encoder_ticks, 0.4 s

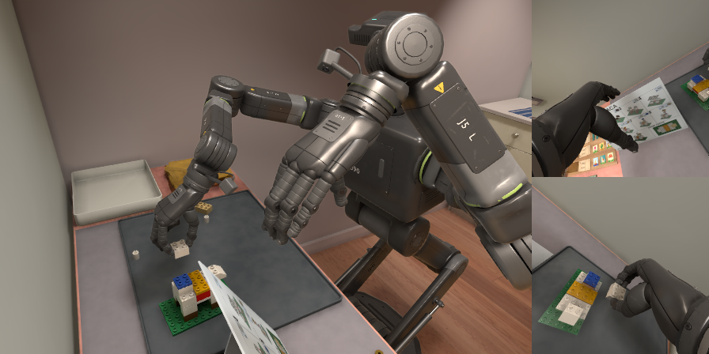R joints 113 22 -104 88 70 -69 74, 609 -55 150, 0 1 -100, 100 -3 0, 26, tips 15 26 124, 23 67 125, 6 67 125, -10 43 56, -22 41 51. L joints 111 42 -51 90 71 -111 38, 525 258 397, 0 0 -100, -100 0 0, 96, tips 15 12 123, 21 -106 124, 4 -106 125, -13 -107 122, -28 -104 102. Torso joints 206. Base. Camera 782 545 656, -48 -73 -48, -84 54 2
3335,2300,868,3046,2839,1262,2886,26,15,26,124,23,67,125,6,67,125,-10,43,56,-22,41,51,3306,2530,1468,3070,2857,785,2478,96,15,12,123,21,-106,124,4,-106,125,-13,-107,122,-28,-104,102,206,0,0,2048

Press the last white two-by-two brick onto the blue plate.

3314,2193,862,2936,2845,1289,2878,11,17,51,115,22,53,121,6,54,120,-10,43,56,-21,41,51,3308,2528,1469,3069,2858,782,2478,96,15,12,123,21,-106,124,4,-106,125,-13,-107,122,-28,-104,102,205,0,0,2048
